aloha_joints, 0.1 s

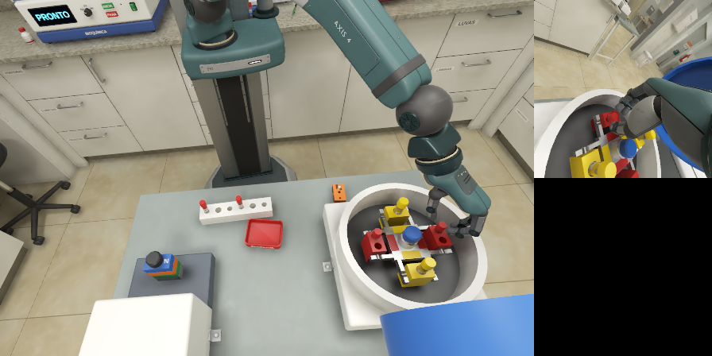R joints -31 60 60 21 -5, 706 400 179, 6 -2 -100, 82 57 4, 24, tips 15 27 124, 23 66 126, 7 66 126. Torso joints 708. Base. Camera 900 64 669, -60 2 -80, 15 99 -8
[-0.537, 1.046, 1.049, 0.361, -0.085, 0.25, 0.015, 0.027, 0.124, 0.023, 0.066, 0.126, 0.007, 0.066, 0.126, 0.708, 0.000, 0.000, 0.000]

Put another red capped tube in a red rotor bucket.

[-0.508, 0.897, 1.222, 0.343, -0.095, 0.26, 0.015, 0.027, 0.125, 0.024, 0.066, 0.126, 0.007, 0.066, 0.126, 0.708, 0.000, 0.000, 0.000]
